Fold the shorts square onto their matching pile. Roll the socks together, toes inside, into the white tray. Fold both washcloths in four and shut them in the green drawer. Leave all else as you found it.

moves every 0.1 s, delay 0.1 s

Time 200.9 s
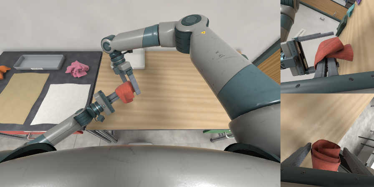C560 R493638336536582455552443436106e547555342 L486632338578500563533585459004e371624238 E500560

R501499499500500500497
R501499499
R501499499500500500497
hold
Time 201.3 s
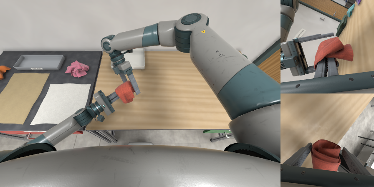C560 R493638336536582455551443436100e547555342 L486631338578500563533585459004e371624238 E500560

R501499499501500500497
hold
R501499499500500500497
hold
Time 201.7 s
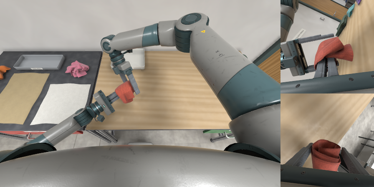C560 R493638336536582456551443436094e547555342 L486631338578500563533585459004e371624238 E500560

R500500499500500500497
hold
R501499499500500500497
R501499499
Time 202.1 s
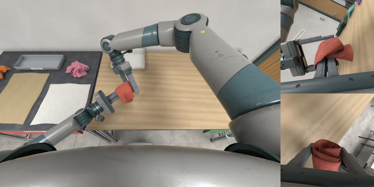C560 R493638336536582455551443436088e546555342 L486632338578500563533585459004e371624238 E500560

R501499499500500500496
hold
R501499499500500500497
hold
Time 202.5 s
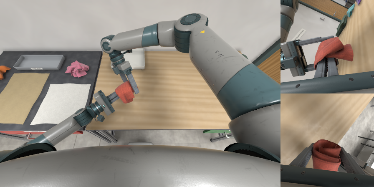C560 R493638336536582455551443436081e546555342 L486632338578500563533585459004e371624238 E500560

R501499499500500501497
hold
R501499499501500500497
hold
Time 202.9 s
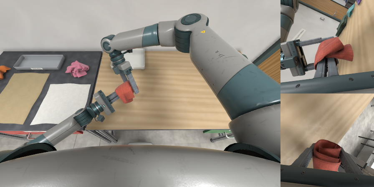C560 R493638336536582455552443436075e547555342 L486632338578500563533585459004e371624238 E500560

R501499499500500500497
hold
R501499499500500500497
hold
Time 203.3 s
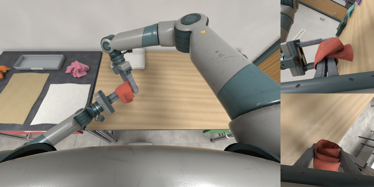C560 R493638336536582455551443436069e546555342 L486632338578500563533585459004e371624238 E500560

hold
hold
R501499499500500500497
R500499499
R500499499500500500497
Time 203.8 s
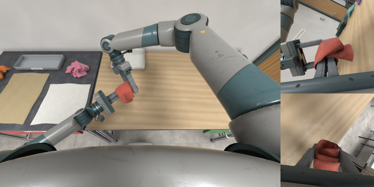C560 R493638336536582456551443436066e546555342 L486632338578500563533585459004e371624238 E500560

hold
R501499499500500501497
hold
R501499499500500500497
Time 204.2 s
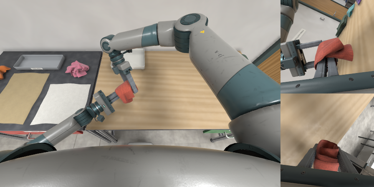C560 R493638336536582455552443436060e546555342 L486632338578500563533585459004e371624238 E500560

hold
R501500499500500500497
hold
R501499499500500500497
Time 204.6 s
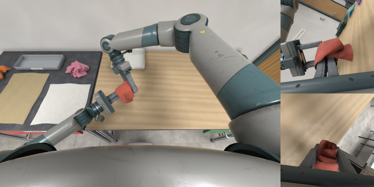C560 R493638336536582455551443436055e546556342 L486632338578500563533585459004e371624238 E500560

hold
R500499499500500500497
hold
R500499499500500500497
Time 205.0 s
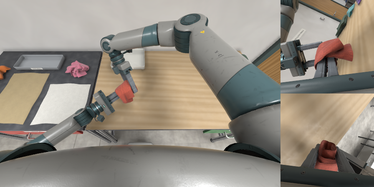C560 R493638336536582455551443436050e546556342 L486632338578500563533585459004e371624238 E500560

hold
R501499499501500500497
hold
R501499499500500500497
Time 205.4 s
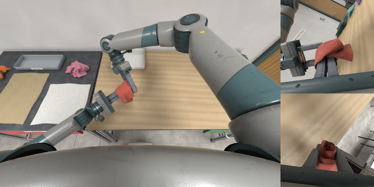C560 R493638336536582456551443436045e546555342 L486631338578500563533585459004e371624238 E500560

hold
R500499498500500500497
hold
R500499499500500501497
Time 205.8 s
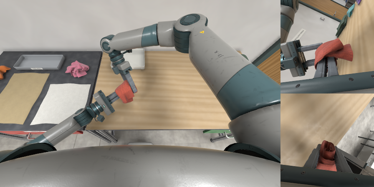C560 R493638336536582456551443436042e546556342 L486631338578500563533585459004e371624238 E500560

hold
R500499499500500500497
hold
R500499498500500500497
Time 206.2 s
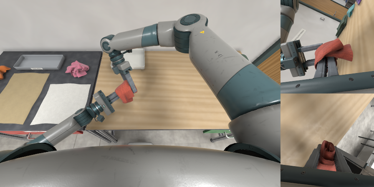C560 R493638336536582455551443436040e546556342 L486631338578500563533585459004e371624238 E500560

hold
R500499498500500501497
R500499499
R500499499500500500497
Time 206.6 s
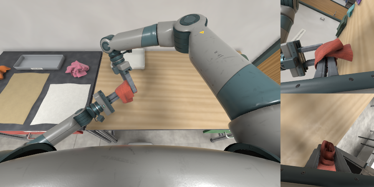C560 R493638336536582455552443436038e546556342 L486631337578500563533585459004e371624238 E500560

hold
R500498498500500500497
hold
R500499498501500501497
R500499499
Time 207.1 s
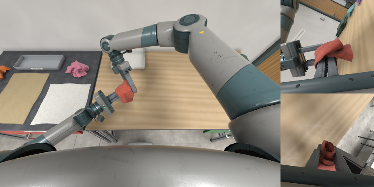C560 R493638336536582455551442436038e546556342 L486631337578499563533585459004e371624238 E500560

hold
R500498499500500500500
hold
hold
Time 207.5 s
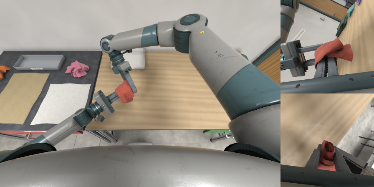C560 R493638336536582456551443436037e546556342 L486631338578499563533585459005e371624238 E500560

R500499498
hold
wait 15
L502500500500500500510
L502499500500500500505
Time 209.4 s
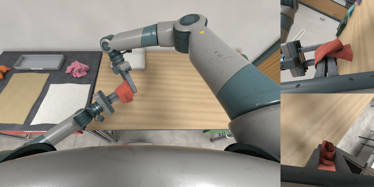C560 R492638336536582456551443436036e546556342 L486631337578500563533585459014e371624238 E500560

R501499498500500500497 L501499500500500501495
hold
R500498498500500500497
hold
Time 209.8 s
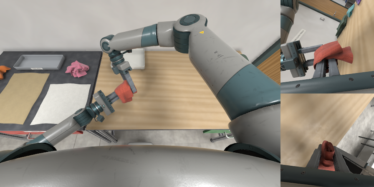C560 R493638336536582456551443436034e546556342 L486631337578500562533585459008e371624238 E500560

R500498498500500501497
hold
R501498498500500500497
hold
R500498498500500500497
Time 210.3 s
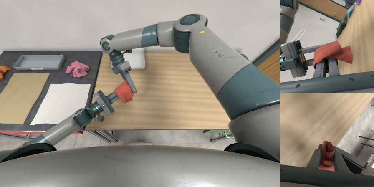C560 R493638336536582456551443436033e546556342 L486631337578500562533585459008e371624238 E500560

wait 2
R501498499
R502498499
R503498500
R504499501500499500497
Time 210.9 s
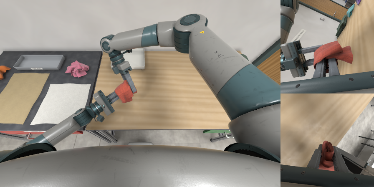C560 R493638336536582455551443436032e546556342 L486631337578500562533585459008e371624238 E500560

R505499502500499500497
R506499503500500500497
R507498504500500500497
R508498504500500500497
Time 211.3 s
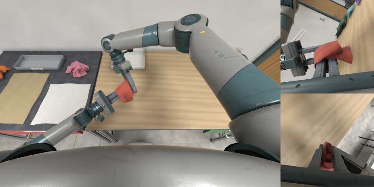C560 R494638338536582455551443436028e547556342 L486631338578500562533585459008e371624239 E500560

R508499505500500501497
R508499504500500500497
R508499504500500500497
R507499504500500500497
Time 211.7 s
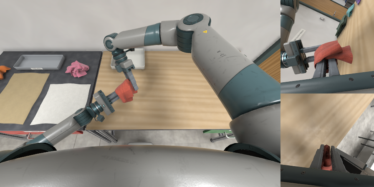C560 R496638339536582455551443436022e549556343 L486632338578500563533585459008e371624239 E500560

R507499503500500500497
R506499503500500500497
R505499502500500500497
R503499501501500500497
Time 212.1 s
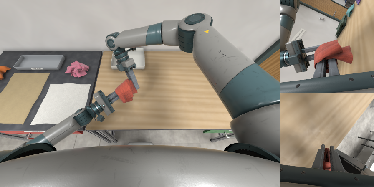C560 R498638341536582455551443436016e550556343 L486631338578500563533585459008e371624239 E500560

R502499500501500500497
R501499499500500500497
R501499499500500500497
R501499499500500500497
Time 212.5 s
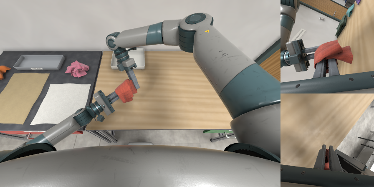C560 R498638341536582455551443436010e550555343 L486631338578500563533585459008e371624239 E500560

hold
R501499499500500500497
R502499499
hold
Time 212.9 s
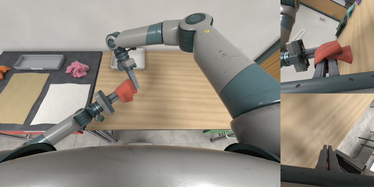C560 R499638341536582455551443436005e550555343 L486631338578500563533585459008e371624239 E500560

R503500500
R504500501500500501497
R505499502
R506499503
R507499503
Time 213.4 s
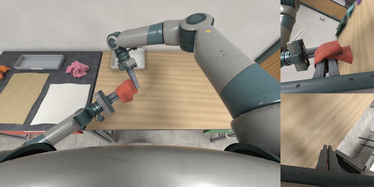C560 R500638342535582455552443436004e551555343 L486631338578500563533585459008e371624239 E500560

R507499504
R506499503
R506499503
R505499502
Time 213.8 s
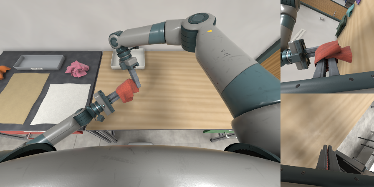C560 R501638343535582455552443436004e553555343 L486631338578500563533585459008e371624239 E500560

R504499502
R503499501
hold
hold
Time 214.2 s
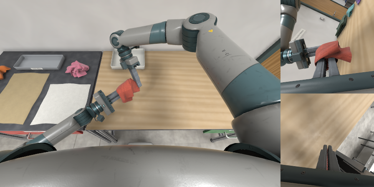C560 R502638344535582455552443436004e553555343 L486631338578500563533585459008e371624239 E500560

hold
hold
R501499499500500500514
hold
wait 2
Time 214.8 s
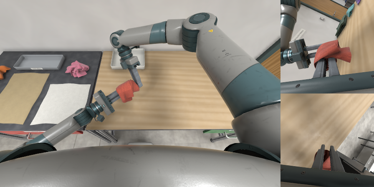C560 R502638344535582455552443436018e553555343 L486631338578500563533585459008e371624239 E500560

R501499498501500500522
hold
hold
R501499499500500500500
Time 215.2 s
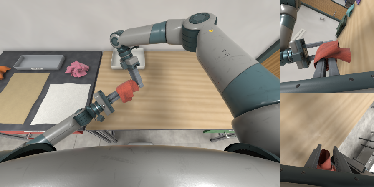C560 R502638344536582456551443436040e553555343 L486631338578500563533585459008e371624239 E500560

R501500499500500500506
R500500497
R498501494500500500505
R495502491
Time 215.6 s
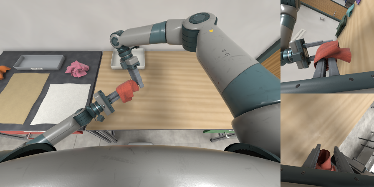C560 R502638344536582456551443436051e553555343 L486631338578500563533585459008e371624239 E500560

R493503489500500500504
R491504487e489502499
R491505487
R492505487
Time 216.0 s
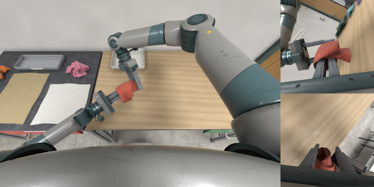C560 R499639340536582456551443436055e551556343 L486632338578500563533585459008e371624239 E500560

R493504489500500500503
R495502491
R497501493
hold
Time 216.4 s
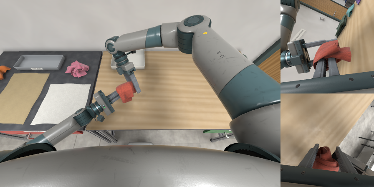C560 R497641337536582456551443436058e549557342 L486632338578500563533585459008e371624239 E500560

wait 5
R501499499500500500492
hold
hold
hold
hold
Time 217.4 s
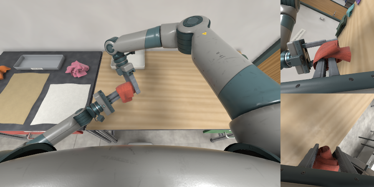C560 R497641337536582456551443436058e549557342 L486632338578500563533585459008e371624239 E500560

hold
R501499499500500501492
R501499499500500501492
hold
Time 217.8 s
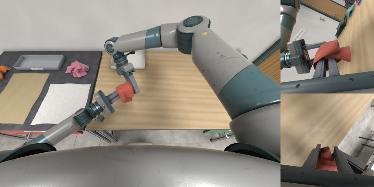C560 R497641337536582455551443436042e549557342 L486632338578500563533585459008e371624239 E500560

hold
R501499499500500500492
hold
R501499499500500500492
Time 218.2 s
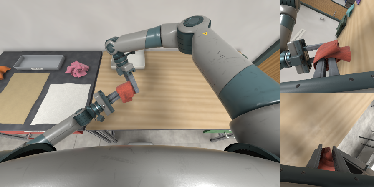C560 R497641337536582455551443436035e549557342 L486632338578500563533585459008e371624239 E500560

hold
R501499498500500500492
hold
R501499498500500500492
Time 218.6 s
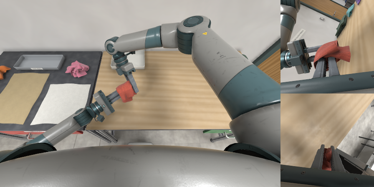C560 R497641337536582455551443436020e549557342 L486632338578500562533585459008e371624239 E500560

hold
R501500499500500500493
hold
hold
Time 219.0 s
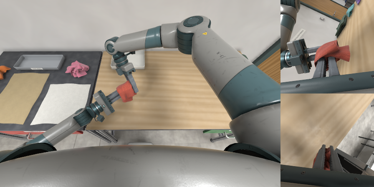C560 R497641337536582455551443436014e549557342 L486632338578500563533585459008e371624239 E500560

hold
R500499499501500500494
hold
hold
hold
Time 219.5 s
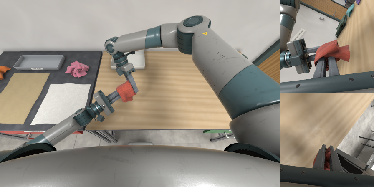C560 R496641337536582456551443436013e549557342 L486632338578500563533585459008e371624239 E500560

hold
R502499499
R502499500
R504499501
R505500502
R506500503
R507500504
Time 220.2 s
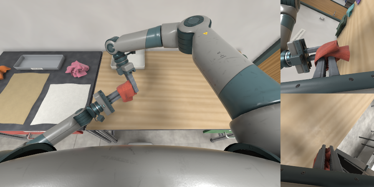C560 R497641337536582456551443436013e550557343 L486632338578500563533585459008e371624239 E500560

R508499505500500500500
R509499505
R510499505
R509499505
